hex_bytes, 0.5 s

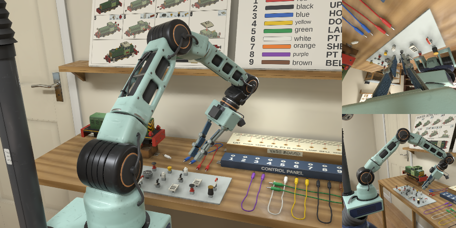R 62 483 1062, -59 79 -18, 56 24 -80, 17. Base. Camera 1376, -2 31 95, 100 5 0

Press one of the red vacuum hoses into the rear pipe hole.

789AF37FA4B593D546E08800800800
